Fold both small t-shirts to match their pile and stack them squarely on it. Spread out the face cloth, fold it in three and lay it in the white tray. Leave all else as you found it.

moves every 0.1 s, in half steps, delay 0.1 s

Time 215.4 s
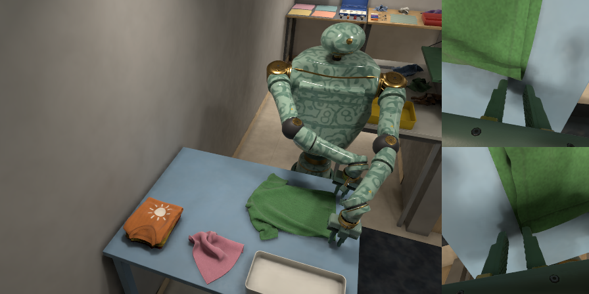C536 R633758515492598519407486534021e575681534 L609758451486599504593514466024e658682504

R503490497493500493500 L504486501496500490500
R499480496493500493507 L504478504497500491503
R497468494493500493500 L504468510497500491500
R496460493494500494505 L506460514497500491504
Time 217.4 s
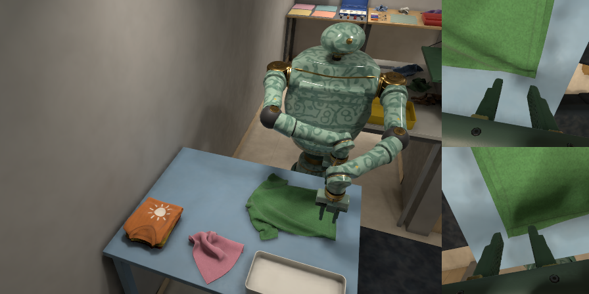C536 R619737510500600500406500535036e552666532 L601737461500600499594500465037e662671500

hold
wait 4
B501498497
B503490485
B505479468
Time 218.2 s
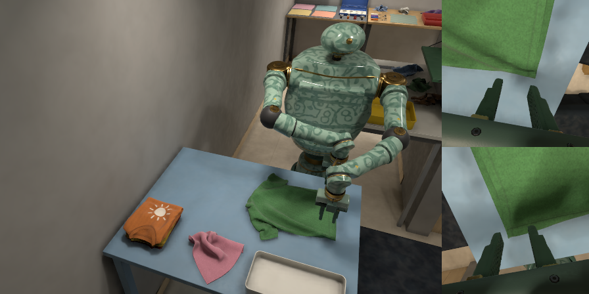C536 R619737510500600500406500535036e551666532 L601737461500600499594500465037e662671500

R493500501 L491500503501500499500 B508470453
B509464444
B509463442
B509467449
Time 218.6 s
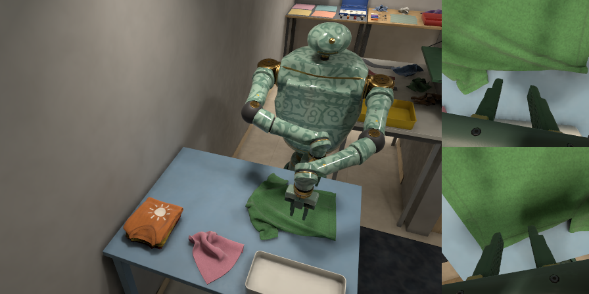C536 R589737513500600500413500549036e523666548 L563737469500600500587500451037e625671497

B507475462
B503487480
hold
hold
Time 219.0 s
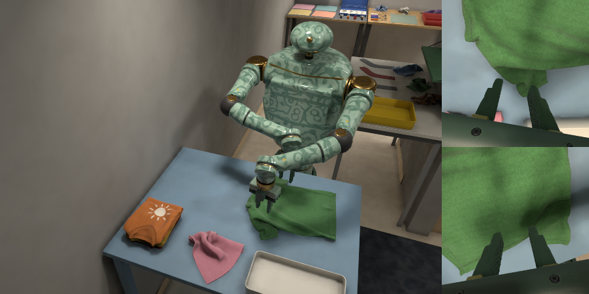C536 R571737518501600500418501557036e512666556 L541737476501600500582499443037e611671498

hold
hold
hold
hold
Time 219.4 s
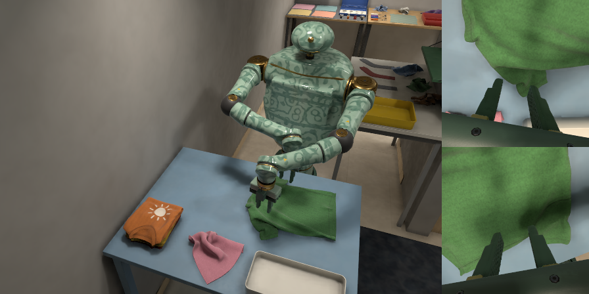C536 R572737518500600500418500557036e512666556 L542737476500600500582500443037e611671498

hold
R500508500e501496496 L499508501e501524501
R500522500e501496490 L499524501e503560503
R500534500e502502484 L501538501e503582503
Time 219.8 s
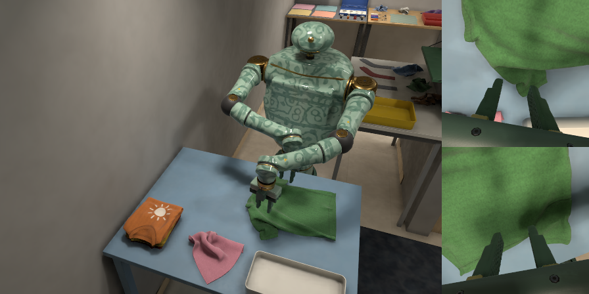C536 R572738518500600500418500557036e513665556 L542737476500600500582500443037e611673498

R500538500e502506484 L501540499e503580500
R500528500e500502486 L500530500e501566499
R501512501e504490490 Le500542503
R501500501e504486496 L501498501
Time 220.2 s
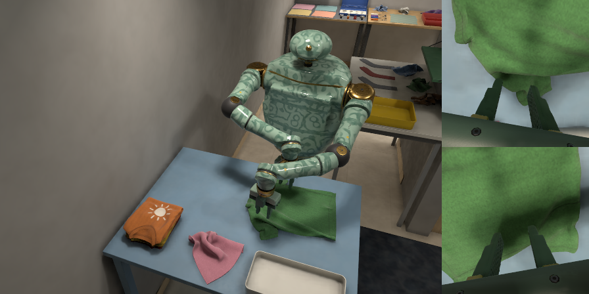C536 R572746518500600500418500557036e513665552 L542746476500600501582500443037e612692498

hold
hold
hold
R497500503 L500500503
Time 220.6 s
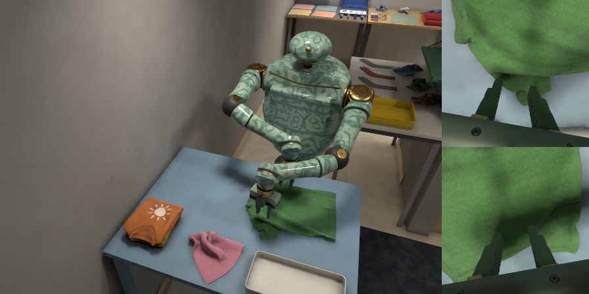C536 R572745518500600500418500557036e514664552 L542745476500600500582500443037e612692498

R493498507500498500500 L499498504500498500500
R484496510500494500500 L496498507500494500500
R477496514500492500500 L491496508500492500500
R472494517500492500500 L490494510500492500500
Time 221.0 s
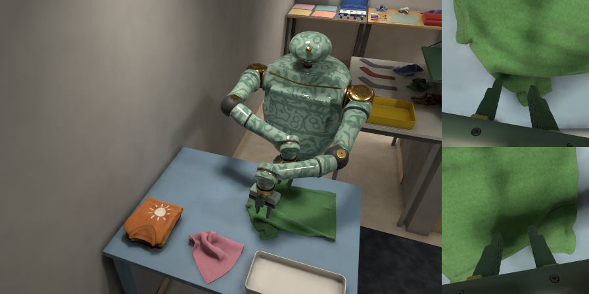C536 R570745519500600500417500555036e512664553 L542745476500600500583500445037e611691499

R467494518500490500500 L490494513500490500500
R464494521500488500500 L490494513500490500500
R462494521500488500503 L487492513500488500500
R460492522500488500500 L487492513499488499500
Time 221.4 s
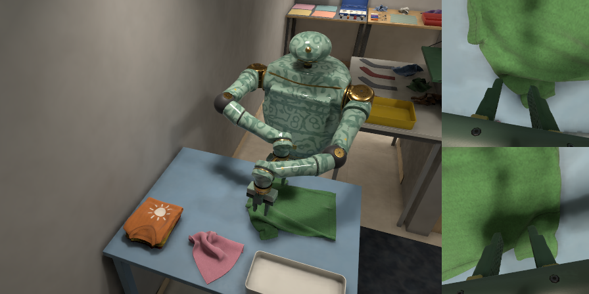C536 R563744523500600500413500549036e504663557 L540744479500600500587500451037e609691499

R460492522500488500500 L487494513499488499503
R464494521501490501500 L490494513500490500500
R467496521501490501500 L490494513500490500500
R470496518500490500500 L490494510500490500500
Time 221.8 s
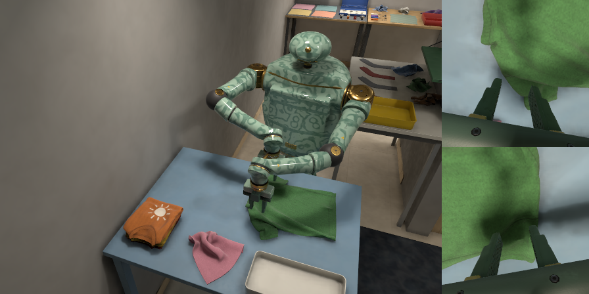C536 R554743527500600500409500541039e496662562 L537743481500600500591500459040e607690501

R474496514500492500500 L491496508500492500500
R482496510 L496496507
R490498507501498501500 L499496504500498500500
R496498504
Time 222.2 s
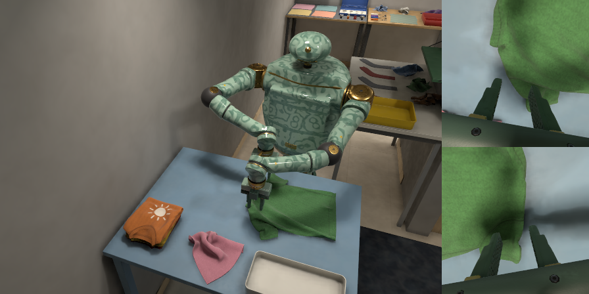C536 R548742530500600500406501535039e491661567 L535742483501600500594499465040e605689502

hold
hold
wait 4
R499500501
hold
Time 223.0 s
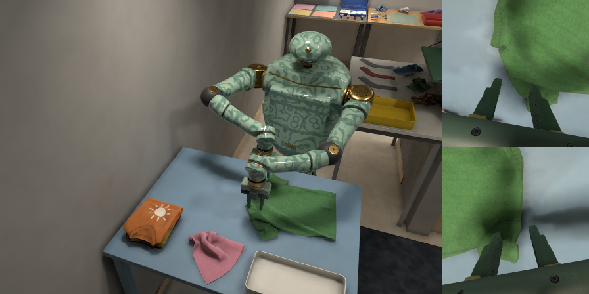C536 R548742530500600500406500535039e491661567 L535742483501600500594499465040e605689502

hold
hold
R501502501 L500502500500496500500
R501506501499502499500 L500506500500494500500
R500512500499504499500 L499512501499492499500
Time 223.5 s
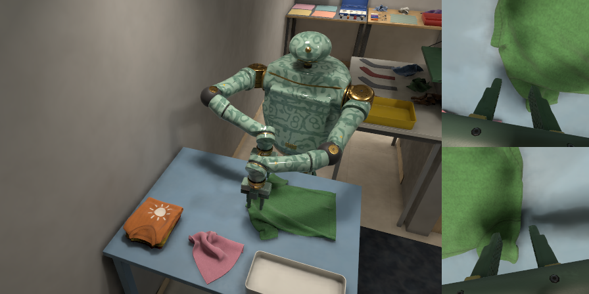C536 R548742531500600500406500535039e491661567 L535742483501600500594499466040e605689502

R500516500499506499500 L500518500499488499500
R501522501500508497500 L500522500499486499500
R501526501500508497497 L501526499499484499497
R501528501499508499500 L499528499499482499500
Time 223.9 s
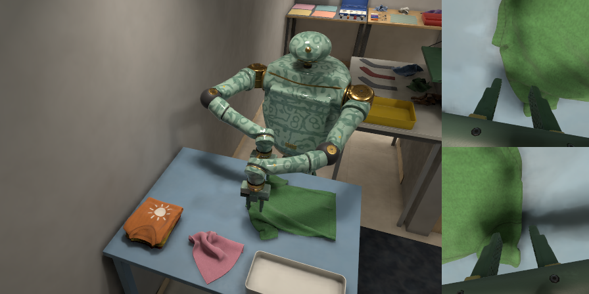C536 R548747530502600500408502540039e490665567 L534747483502600500597498476040e603691504

R501528501497510497500 L499528499497480497500
R501528501499510496500 L500528500497482497500
R501530501500508497500 L500528500499484499500
R500528500499506499500 L499528499499484499500
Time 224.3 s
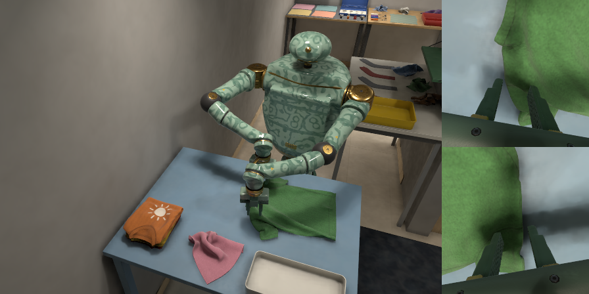C536 R548752531504600499411504546036e490669568 L534753483504600499599496488037e601692506

R501524501499506499500 L500526500499486499500
R501520501499506499500 L500520500499492499500
R501516501 L500514500499494499500
R500512500 L500510500
